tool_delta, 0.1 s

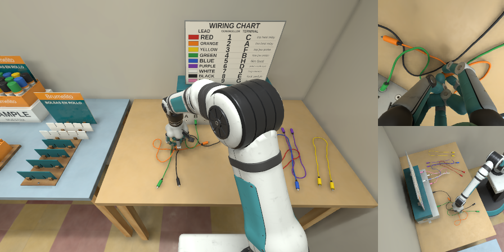R -49 666 552, 5 100 8, -98 3 22, 20, tips 0 23 109, 18 -7 146, 11 17 146, 5 -9 126, 23 9 80. Base. Head 0 45. Camera 1557, 0 71 71, 100 0 0

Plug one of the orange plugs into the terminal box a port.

R471515504499494479507t500504491i498505498m501495499r507494489l497498513
